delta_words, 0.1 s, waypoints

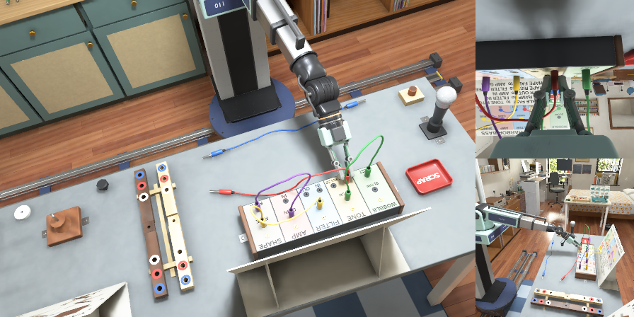R 150 1025 605, 21 61 -76, 96 0 27, 13. Base. Camera 1903, -12 83 55, 99 14 0

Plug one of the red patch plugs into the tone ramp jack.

R tipaway 0 open 9 B500500500
